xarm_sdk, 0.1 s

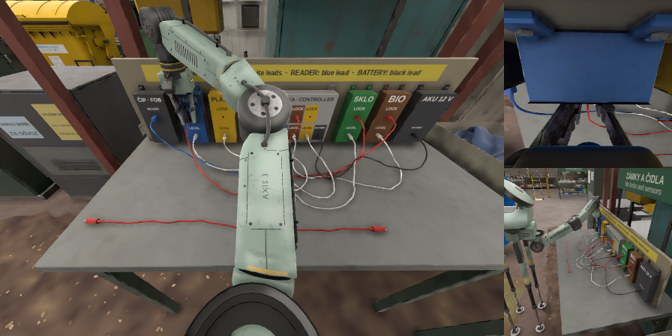R 794 222 147, 7 -1 -100, 2 -100 1, 21. Base. Head 0 42. Camera 240 0 408, 74 0 -67, 0 -100 0
arm.set_servo_cartesian([793.6, 222.0, 147.5, 179.6, -3.8, 1.0])
arm.set_gripper_position(147)
base.move(0.0, 0.0, 0.0)
head.move(0.1, 42.0)

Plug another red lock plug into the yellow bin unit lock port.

arm.set_servo_cartesian([790.1, 222.0, 153.6, 179.9, -3.9, 1.0])
base.move(0.1, 0.0, 0.0)
